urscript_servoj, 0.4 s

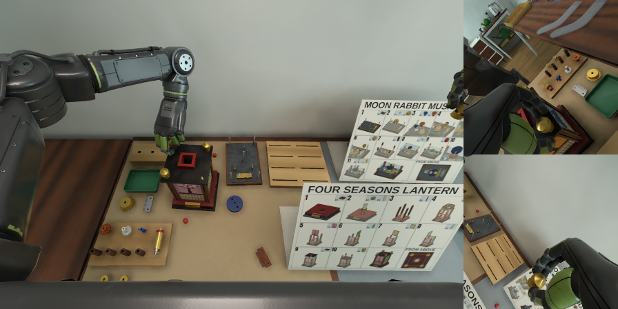R joints 93 95 -58 115 106 -85 1, 352 -396 456, 0 0 -100, 92 40 0, 18, tips 15 28 125, 24 61 125, 6 61 126, -10 43 56, -22 42 51. L joints 92 21 -109 67 117 -107 -151, 464 173 217, 0 0 -100, 96 -27 0, 36, tips 15 -21 125, 24 -72 125, 7 -73 125, -10 -41 61, -22 -40 54. Torso joints 475. Base. Head 0 55. Camera 95 -2 683, 57 0 -82, 0 -100 0
servoj([1.6317, 1.6579, -1.0124, 2.0145, 1.8461, -1.4756, 0.0196]) # right
rq_move(206) # right
set_thumb([0.015, 0.028, 0.125]) # right
set_index([0.024, 0.061, 0.125]) # right
set_middle([0.006, 0.061, 0.126]) # right
set_ring([-0.010, 0.043, 0.056]) # right
set_little([-0.022, 0.042, 0.051]) # right
servoj([1.6115, 0.3737, -1.8983, 1.1775, 2.0407, -1.8650, -2.6397]) # left
rq_move(158) # left
set_thumb([0.015, -0.021, 0.125]) # left
set_index([0.024, -0.072, 0.125]) # left
set_middle([0.007, -0.073, 0.125]) # left
set_ring([-0.010, -0.041, 0.061]) # left
set_little([-0.022, -0.040, 0.054]) # left
set_torso([0.475])
set_base([0.000, 0.000, 0.0000])
set_head([0.0011, 0.9605])

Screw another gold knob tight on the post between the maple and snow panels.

servoj([1.6311, 1.6566, -1.0076, 2.0136, 1.8471, -1.4797, 0.0206]) # right
rq_move(246) # right
set_thumb([0.015, 0.036, 0.123]) # right
set_index([0.023, 0.057, 0.124]) # right
set_middle([0.006, 0.058, 0.124]) # right
set_little([-0.021, 0.041, 0.052]) # right
servoj([1.5882, 0.5846, -1.8418, 1.2407, 2.2784, -1.5690, -2.0024]) # left
rq_move(154) # left
set_thumb([0.015, -0.020, 0.125]) # left
set_index([0.024, -0.073, 0.125]) # left
set_ring([-0.010, -0.041, 0.063]) # left
set_little([-0.021, -0.039, 0.058]) # left
set_torso([0.474])
set_base([0.000, 0.000, 0.0004])
set_head([-0.0017, 0.9581])
